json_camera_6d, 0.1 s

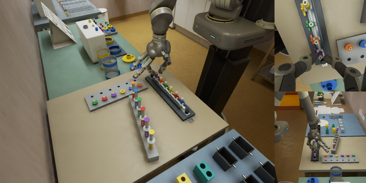R 103 -110 825, 3 71 70, -98 16 -12, 15, tips 0 -21 176, 30 120 161, 0 18 178, -30 124 157. Base. Camera 599, -4 -71 -70
{"arm": {"position": [0.103, -0.110, 0.825], "rotation": [0.194, 0.684, -0.703, -0.981, 0.158, -0.117], "gripper": 0.015, "thumb": [0.000, -0.021, 0.176], "index": [0.030, 0.120, 0.161], "middle": [0.000, 0.018, 0.178], "ring": [-0.030, 0.124, 0.157]}, "base": [0.000, 0.000, 0.000]}

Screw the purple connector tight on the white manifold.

{"arm": {"position": [0.104, -0.108, 0.825], "rotation": [0.590, 0.551, -0.590, -0.807, 0.432, -0.403], "gripper": 0.016, "thumb": [0.000, -0.021, 0.176], "index": [0.030, 0.123, 0.158], "middle": [0.000, 0.018, 0.178], "ring": [-0.030, 0.124, 0.157]}, "base": [0.000, 0.000, 0.000]}
